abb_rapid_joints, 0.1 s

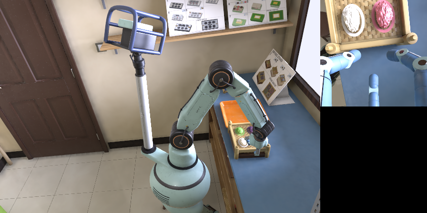R joints 58 21 127 50 41 -11, 280 -266 132, 35 23 -91, 6 -97 -22, 50, tips 0 -33 146, 28 17 146, -29 16 146. Torso joints 296. Base. Camera -710 -619 1181, 55 60 -58, 66 -74 -14
MoveAbsJ [57.6,21.2,127.2,50.5,40.6,-11.2], vmax, fine, tool0;
g_MoveTo 49.5;
Set_thumb [0.0,-32.6,146.3];
Set_index [28.2,16.6,146.3];
Set_middle [-28.6,16.4,146.2];
Set_torso [296.0];
Set_base [0.0,0.0,0.0];

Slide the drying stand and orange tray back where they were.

MoveAbsJ [60.4,26.6,124.5,52.3,42.9,-22.5], vmax, fine, tool0;
g_MoveTo 49.9;
Set_thumb [0.0,-32.7,146.2];
Set_index [28.1,16.6,146.2];
Set_middle [-28.6,15.9,146.2];
Set_base [-0.1,0.0,0.0];
